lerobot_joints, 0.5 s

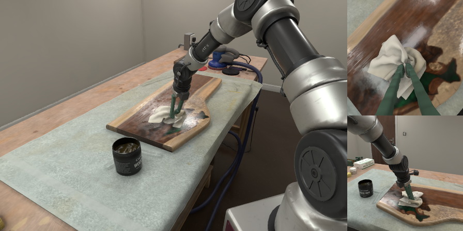R joints 102 58 27 86 133 -25 31, 104 -683 973, 6 -35 -94, -99 -16 0, 3. Torso joints 340. Camera 357 152 1483, -25 -82 -51, -96 28 1
{"j1.pos": 101.6, "j2.pos": 58.5, "j3.pos": 26.8, "j4.pos": 85.5, "j5.pos": 132.7, "j6.pos": -24.9, "j7.pos": 30.8, "grip.pos": 3, "t1.pos": 340.3}

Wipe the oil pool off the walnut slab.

{"j1.pos": 97.3, "j2.pos": 70.7, "j3.pos": 33.2, "j4.pos": 58.4, "j5.pos": 136.0, "j6.pos": -40.3, "j7.pos": 21.0, "grip.pos": 0, "t1.pos": 340.2}
